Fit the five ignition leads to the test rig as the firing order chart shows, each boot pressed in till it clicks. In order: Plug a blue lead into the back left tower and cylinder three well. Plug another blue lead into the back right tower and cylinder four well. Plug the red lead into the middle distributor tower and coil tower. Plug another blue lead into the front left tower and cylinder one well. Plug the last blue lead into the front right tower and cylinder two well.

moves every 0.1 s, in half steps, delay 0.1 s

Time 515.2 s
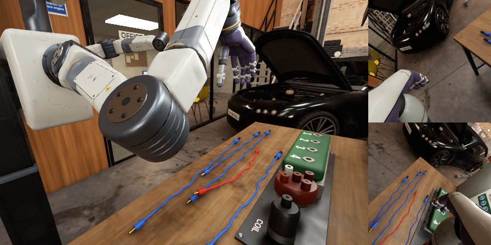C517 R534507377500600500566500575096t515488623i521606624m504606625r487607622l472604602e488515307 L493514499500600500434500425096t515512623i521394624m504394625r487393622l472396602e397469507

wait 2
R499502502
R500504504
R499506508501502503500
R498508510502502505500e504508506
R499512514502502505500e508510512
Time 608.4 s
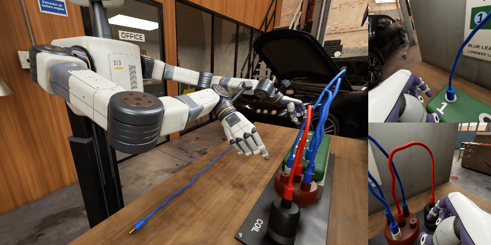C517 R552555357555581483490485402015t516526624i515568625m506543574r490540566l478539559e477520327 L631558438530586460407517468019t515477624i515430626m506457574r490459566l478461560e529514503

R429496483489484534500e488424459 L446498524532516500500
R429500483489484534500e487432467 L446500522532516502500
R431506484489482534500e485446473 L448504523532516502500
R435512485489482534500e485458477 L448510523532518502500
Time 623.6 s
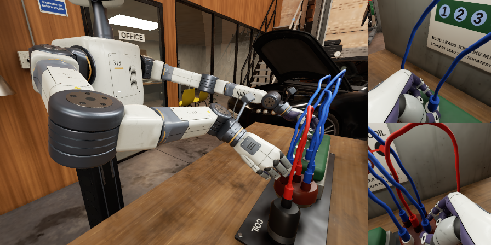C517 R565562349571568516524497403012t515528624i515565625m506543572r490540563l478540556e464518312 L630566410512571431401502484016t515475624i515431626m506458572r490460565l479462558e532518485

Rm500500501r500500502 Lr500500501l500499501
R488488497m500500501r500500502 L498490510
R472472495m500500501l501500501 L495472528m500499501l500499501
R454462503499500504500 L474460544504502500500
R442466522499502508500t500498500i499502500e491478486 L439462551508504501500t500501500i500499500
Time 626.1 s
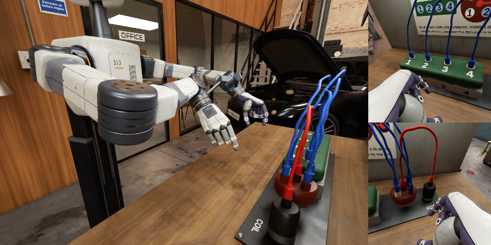C517 R536555375545589507516500401032t514514625i515579625m506544574r490540566l479539560e476515323 L575554422499589454400500502032t515486624i515421626m506456574r490460566l479461559e522507523

hold
hold
hold
hold
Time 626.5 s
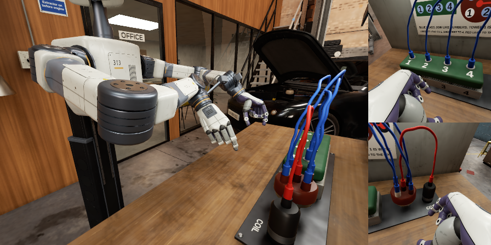C517 R536554375545589507516500401032t514514625i515579625m506544574r490540566l479539560e476515323 L574554422499589454400500502032t515486624i515421626m506456574r490460566l479461559e522507523

done
